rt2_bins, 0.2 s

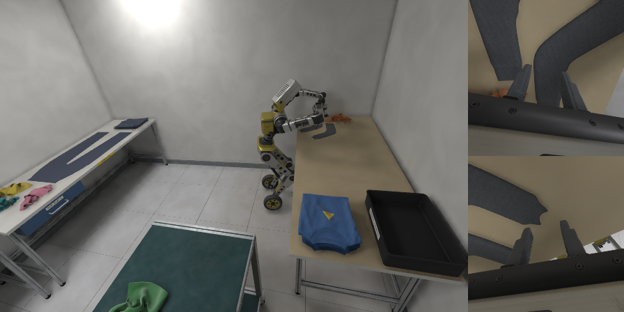R 387 -56 935, -1 0 -100, -48 -87 1, 44. L 487 194 936, 0 0 -100, -90 44 0, 44. Base. Camera -172 -1970 1913, -11 84 -54, 99 5 -13

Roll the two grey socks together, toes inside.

0 123 153 120 129 128 154 153 131 145 119 128 128 135 152 128 128 128
